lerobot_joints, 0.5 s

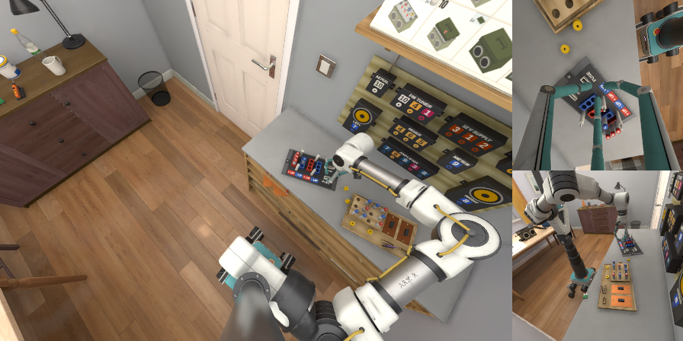R joints 113 20 -118 103 106 -66 -54, 563 -8 126, -1 2 -100, -63 77 2, 27, tips 0 -20 199, 17 10 199, -18 10 199. Torso joints 363. Base. Camera 51 33 1045, 31 26 -92, 63 -77 0
{"j1.pos": 112.7, "j2.pos": 19.8, "j3.pos": -117.6, "j4.pos": 102.9, "j5.pos": 106.5, "j6.pos": -66.1, "j7.pos": -54.5, "grip.pos": 15, "thumb_x.pos": 0.0, "thumb_y.pos": -19.5, "thumb_z.pos": 199.2, "index_x.pos": 17.2, "index_y.pos": 9.9, "index_z.pos": 199.1, "middle_x.pos": -17.5, "middle_y.pos": 10.2, "middle_z.pos": 199.4, "t1.pos": 363.3, "forward.pos": 0.0, "left.pos": 0.0, "turn_left.pos": 0.0}

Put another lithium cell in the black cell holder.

{"j1.pos": 117.3, "j2.pos": 38.5, "j3.pos": -124.6, "j4.pos": 116.4, "j5.pos": 100.8, "j6.pos": -65.6, "j7.pos": -58.8, "grip.pos": 15, "thumb_x.pos": 0.0, "thumb_y.pos": -19.6, "thumb_z.pos": 199.1, "index_x.pos": 16.9, "index_y.pos": 10.4, "index_z.pos": 199.0, "middle_x.pos": -17.7, "middle_y.pos": 10.2, "middle_z.pos": 199.3, "t1.pos": 363.5, "forward.pos": 0.0, "left.pos": 0.0, "turn_left.pos": 0.0}
